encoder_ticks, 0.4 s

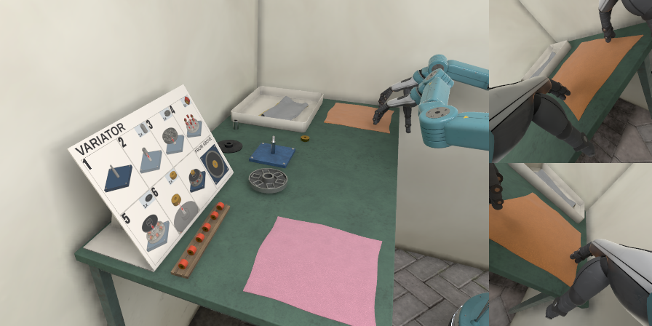R joints 86 25 -58 63 53 -63 15, 747 -183 31, 5 2 -100, 96 28 5, 96, tips 15 -12 123, 21 104 125, 4 106 126. L joints 90 3 -73 75 31 -91 75, 655 -8 32, 5 1 -100, -98 -20 -5, 96, tips 15 12 123, 21 -105 124, 4 -106 126. Torso joints 159. Base. Camera 79 1176 565, 67 -54 -50, -63 -78 0
3032,2330,1393,2761,2653,1331,2220,96,15,-12,123,21,104,125,4,106,126,3067,2081,1218,2900,2396,1007,2903,96,15,12,123,21,-105,124,4,-106,126,159,0,0,2048

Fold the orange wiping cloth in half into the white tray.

3022,2323,1391,2743,2653,1345,2204,96,16,-13,124,21,106,125,4,106,126,3054,2080,1212,2890,2386,1024,2905,96,15,12,123,21,-105,124,4,-107,126,159,0,0,2048
